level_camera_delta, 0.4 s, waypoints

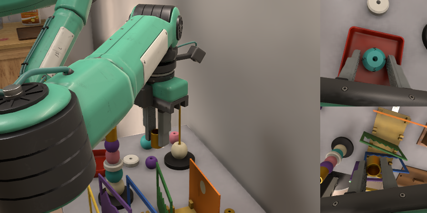R -12 392 677, -1 100 -1, 72 0 -70, 23. L -190 571 866, 57 82 7, 12 0 -99, 46. Camera 590, -1 44 90, 100 2 0

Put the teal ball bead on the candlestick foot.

R500500500500499500477 L500488500499500500500
